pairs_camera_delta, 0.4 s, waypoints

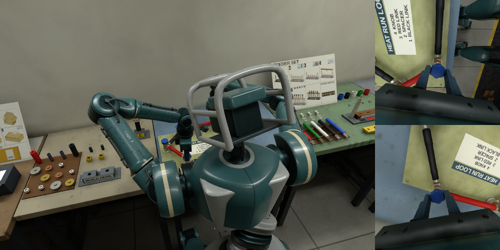R 154 -40 1215, 6 78 62, -71 47 -53, 34. L -2 134 1009, 6 78 62, 0 62 -79, 34. Base. Camera 822, -6 -78 -62

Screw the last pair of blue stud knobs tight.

R: position x=+1 y=+0 z=+0 rotation rx=+1.0 ry=+14.2 rz=+11.2 grip=-12 | L: position x=+0 y=+0 z=+0 rotation rx=+0.9 ry=+12.5 rz=+9.8 grip=-12 | base forward=+0 left=+0 turn_left=+0.0
